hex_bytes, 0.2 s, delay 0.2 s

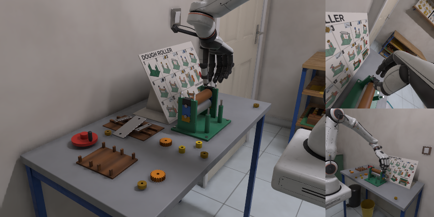R 188 324 1113, 0 100 3, 58 -3 82, 26, tips 21 43 177, 30 90 178, 5 90 178, -18 89 173, -39 92 155. Base. Camera 496, 0 38 93, 100 -1 0

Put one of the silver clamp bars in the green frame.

800800800800800800B6F7FF7338267E78F882780C75776780C7A57CD80C7E5800800800800
